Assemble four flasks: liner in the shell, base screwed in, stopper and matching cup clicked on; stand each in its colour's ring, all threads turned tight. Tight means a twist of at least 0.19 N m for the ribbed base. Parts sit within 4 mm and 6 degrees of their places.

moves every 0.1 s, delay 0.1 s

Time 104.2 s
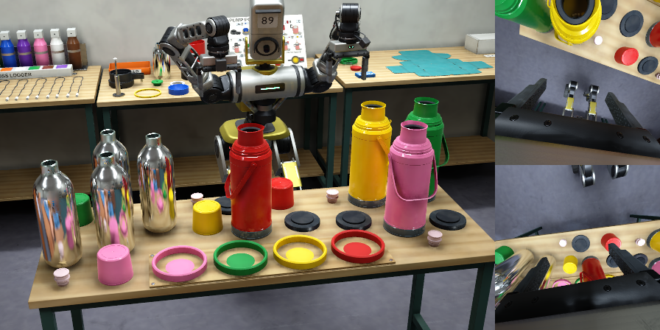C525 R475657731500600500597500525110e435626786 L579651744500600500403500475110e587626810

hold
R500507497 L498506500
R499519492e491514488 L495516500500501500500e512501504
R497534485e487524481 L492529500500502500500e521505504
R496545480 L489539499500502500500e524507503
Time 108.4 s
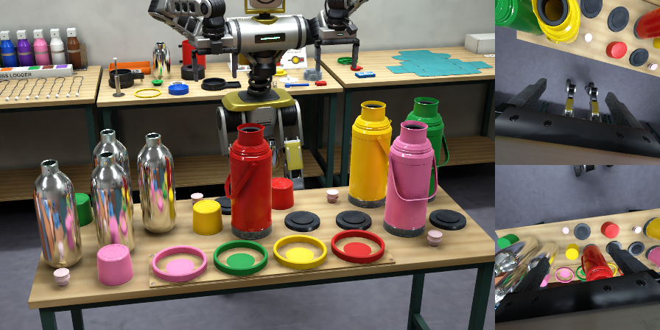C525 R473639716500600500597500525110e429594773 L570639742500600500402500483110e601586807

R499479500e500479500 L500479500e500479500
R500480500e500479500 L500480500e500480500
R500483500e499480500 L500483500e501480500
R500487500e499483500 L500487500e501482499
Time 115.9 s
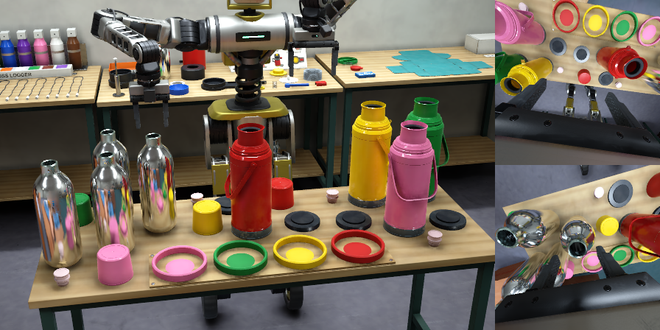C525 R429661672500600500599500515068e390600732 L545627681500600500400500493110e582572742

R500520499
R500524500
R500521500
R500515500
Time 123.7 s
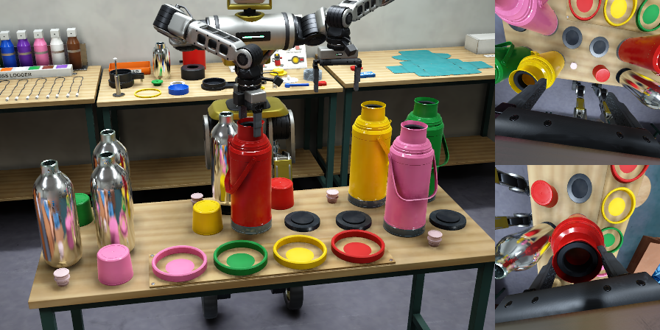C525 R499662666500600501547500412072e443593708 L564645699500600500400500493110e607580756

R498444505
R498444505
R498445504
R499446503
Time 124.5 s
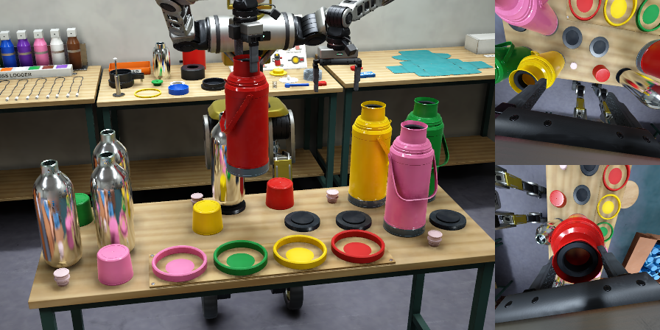C525 R497616670500600501547500412072e444575717 L564645699500600500400500493110e607580756

R494448513e507483514
R492450516e506484515
R490453519e504485515
R489458522e499485516
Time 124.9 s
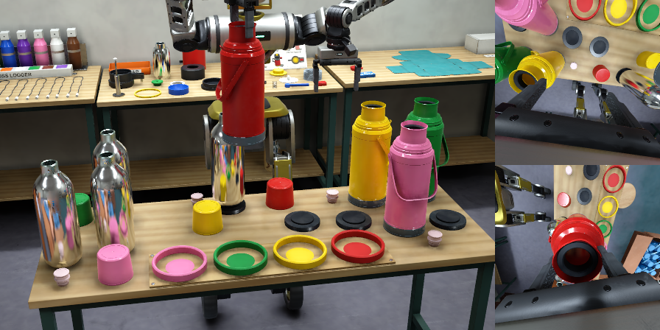C525 R494594676501600501547500412072e447568723 L564645699500600500400500493110e607580756

R486469529e483484517
R482482535e467485519
R478494541e457489520
R478501543e455494520
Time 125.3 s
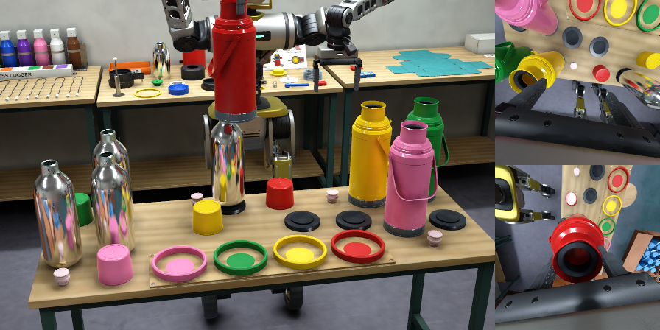C525 R488583690500600500547500412072e441562730 L564645699500600500400500493110e607580756

R482504535e464497516
R488504524e476499511
R495503512e489500506
hold
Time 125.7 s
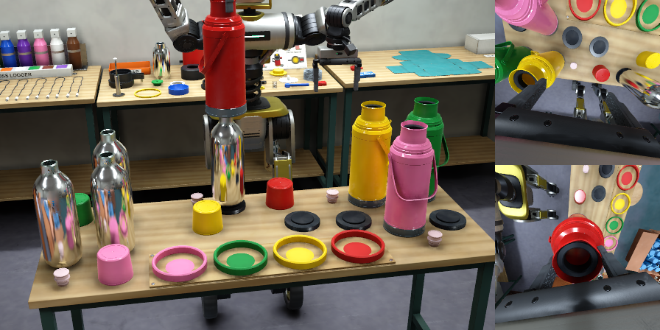C525 R481584703501600500547500412072e425560737 L564645699500600500400500493110e607580756

hold
R500499500
R500500500500499500500
R501506499500495500500
R501514499500488500500
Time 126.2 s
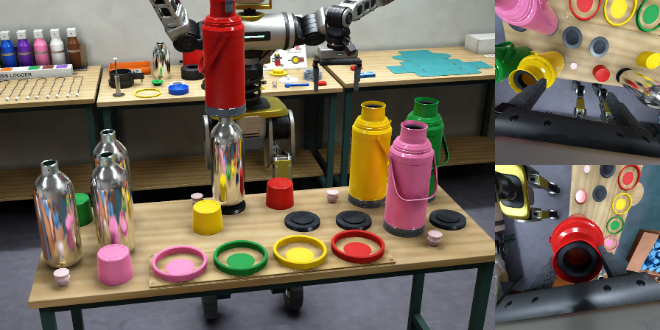C525 R481585703501600500548500412072e425560737 L564645699500600500400500493110e607580756

R501527499500479500500
R500538500500471500500
R500547500500466500500e483520486
R500552500500465500500e484522485
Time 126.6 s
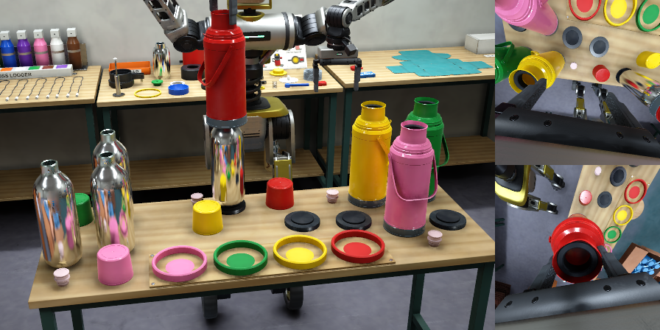C525 R481596703501600500571499429072e420565733 L564645699500600500400500493110e607580756

R500554501501465501500e487524484
R500554500501465501500e489525483
R500554500501466500500e491526484
R500554500500466500500e492526485
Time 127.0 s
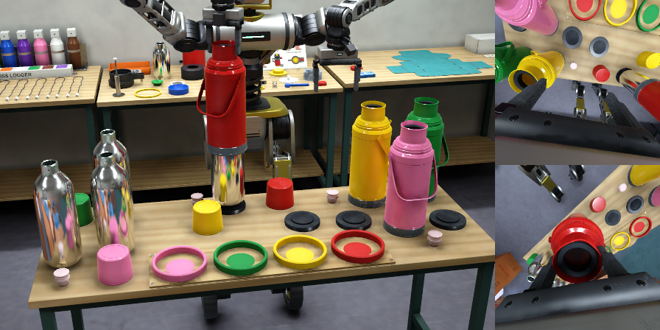C525 R481619703500600500597500475072e414575726 L564645699500600500400500493110e607580756

R500554500500465500500e495526485
R500553500500465500500e497527485
R500552501500466501500e498527486
R500548501500468501500e500524488
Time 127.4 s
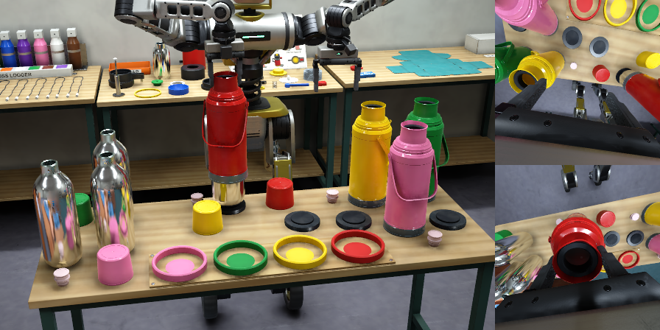C525 R481643703501600500597499526072e411587720 L564645699500600500400500493110e607580756

R500541500501475500500e501519491
R500533500501483500500
R500523500500487500500
R500514500500487500500
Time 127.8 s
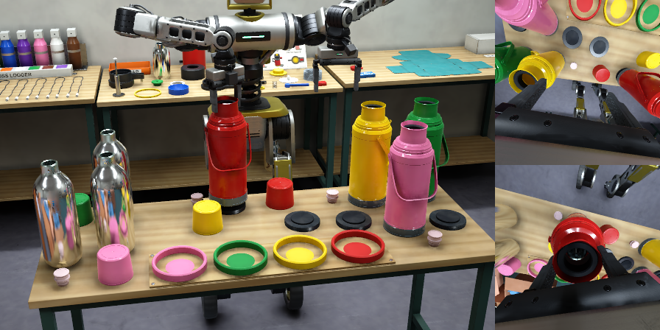C525 R481661703500600500580500560072e411596716 L564645699500600500400500493110e607580756

R500508500500483500500
R500506501500478500500
R499509501501475501500
R498512500500475501500e502505498
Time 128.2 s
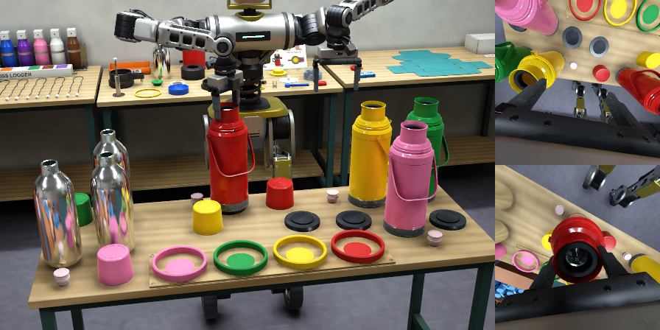C525 R482664703501600500562499578072e411599715 L565645699500600500400500493110e607580756

R499510499500480500500
R500503500500487501500
R499503501500493501500
hold
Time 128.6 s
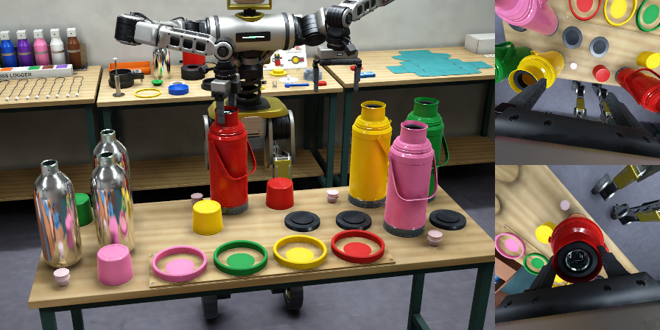C525 R482668703500600500537499593072e411600714 L564645699500600500400500493110e607580756

hold
hold
R499503500500510501500
R499503500500529501500
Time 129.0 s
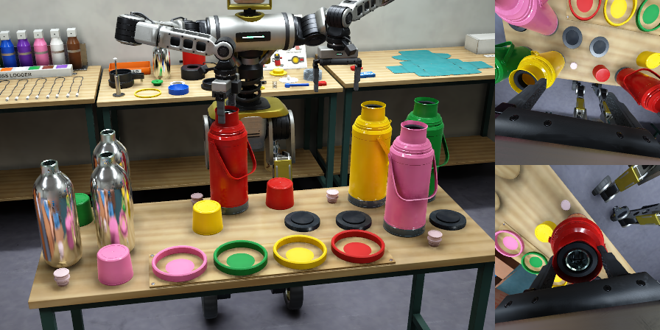C525 R482668703500600500536499593072e411600714 L565645699500600500400500493110e607580756

R499504500500543501500
R499504500500547501500
R498504500500548501500
R498504500500548501500
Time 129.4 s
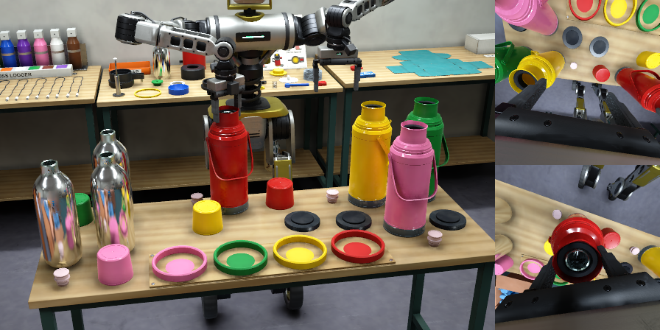C525 R482668703500600500582500557072e412600714 L564645699500600500400500493110e607580756

R499504500500548501500
R499504500500548501500
R498504499500548501500
R498504500500548501500
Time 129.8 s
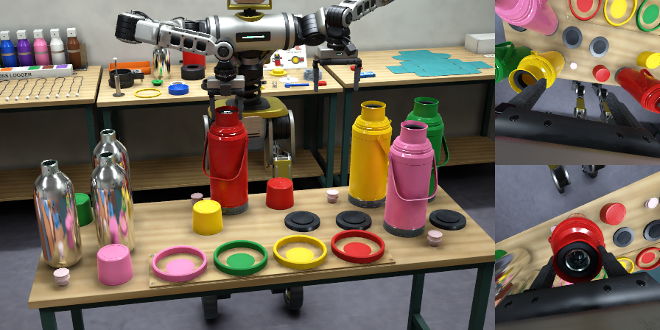C525 R482668703500600500600500492072e412599714 L564645699500600500400500493110e607580756

R498504500501548501500
R498504500501548501500
R498504500501548500500
R498504500501548500500
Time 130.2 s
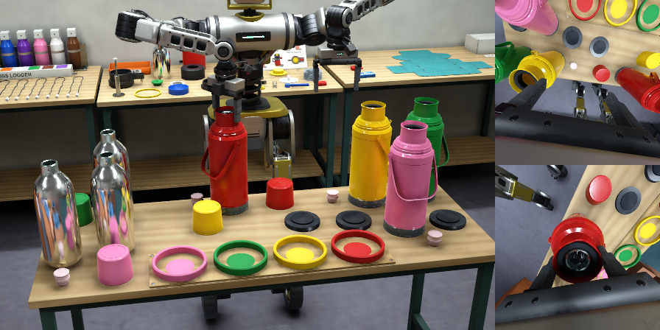C525 R482668703500600500572500430072e412598714 L565645699500600500400500493110e607580756

R499504500501549501500
R499504500501549501500
R498504500500548500500
R498504500501548500500
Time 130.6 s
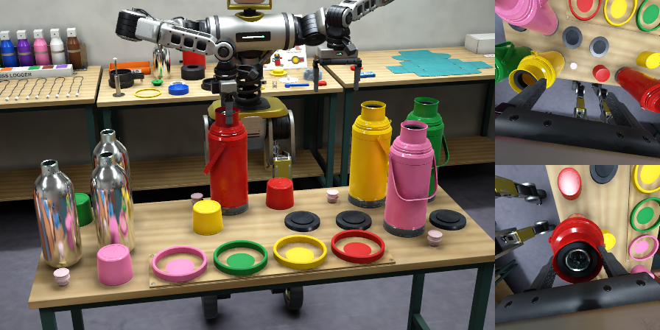C525 R482668703500600500511500401072e412597715 L564645699500600500400500493110e607580756

R498503500501548500500
R498503500501548501500
R499504500501548501500
R499504500501549501500
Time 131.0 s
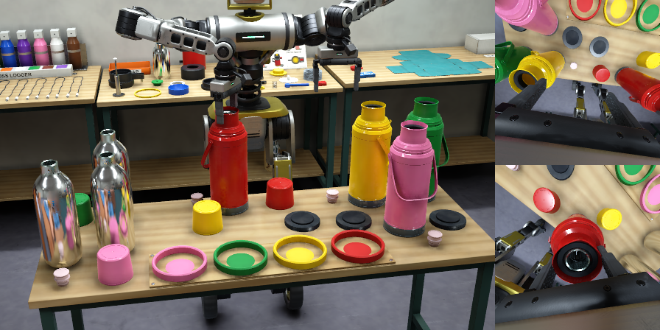C525 R482668703500600500445500416072e412596715 L564645699500600500400500493110e607580756

R498504500501549500500
R498504500501548500500
R499504501501548500500
R499504501501548500500
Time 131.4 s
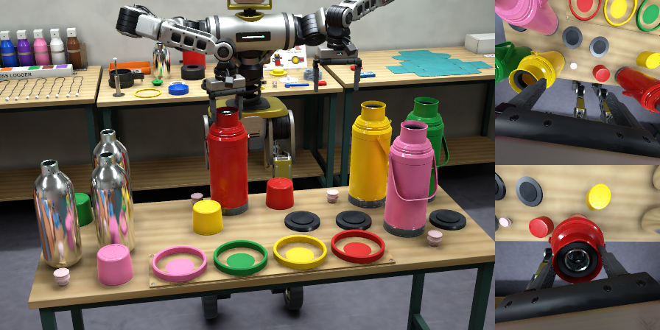C525 R482668703500600500404500470072e413595715 L565645699500600500400500493110e607580756

R499504501501548500500
R499503500501548500500
R499503500501548500500
R499504500501548500500
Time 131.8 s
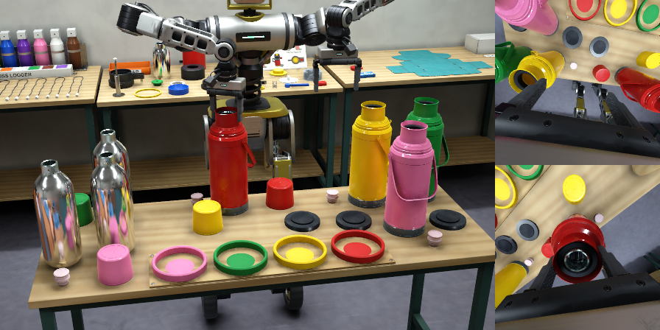C525 R482668703500600500407500538072e414593715 L564645699500600500400500493110e607580756

R499504500500548500500
R499504500500549500500
R499503500500549499500
R499503500500546499500
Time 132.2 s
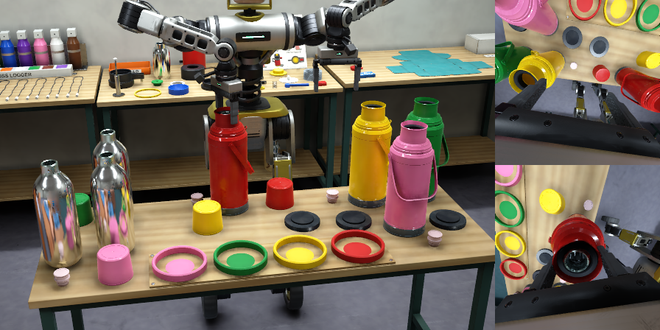C525 R482668703499600500453500588072e415591716 L564645699500600500400500493110e607580756

R499503500500531500500
R499503500500513500500
R499503500500504500500
hold
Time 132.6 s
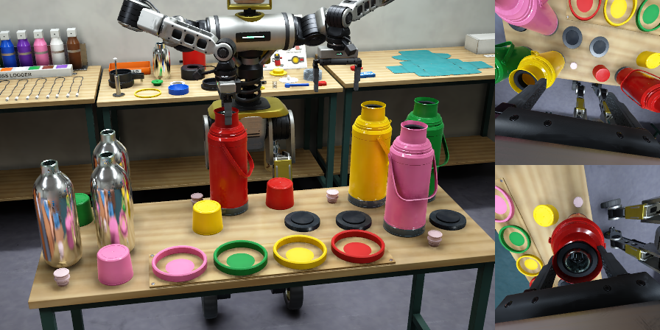C525 R482668703500600500486500599071e415590716 L565645699500600500400500493110e607580756

hold
R499496500500500500500
R499488500500497500500
R500483499500492500500
R501482499499486500500e499492504
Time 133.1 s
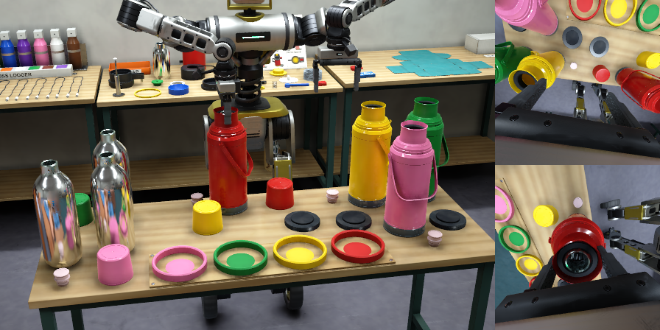C525 R481667703500600501484499599071e414590717 L564645699500600500400500493110e607581756

R500483499499477500500e497494504
R499480497499469500500e497498503
R499480497500462500500e494501503
R499481496500456499500e494502502
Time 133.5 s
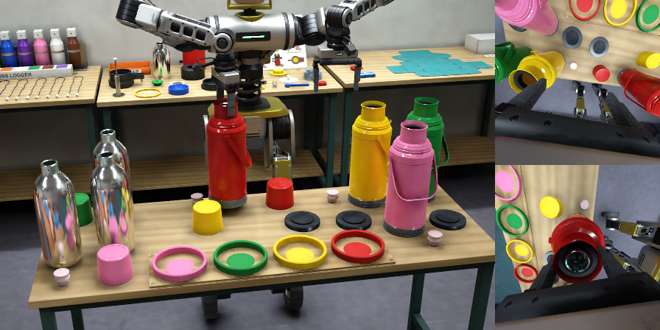C525 R481660702499600500453500588071e413588718 L564645699500600500400500493110e607580756

R498482496500453499500e494502502
R498482495499452500500e495503501
R497483495499452500500e496503501
R497484494499451500500e495504501
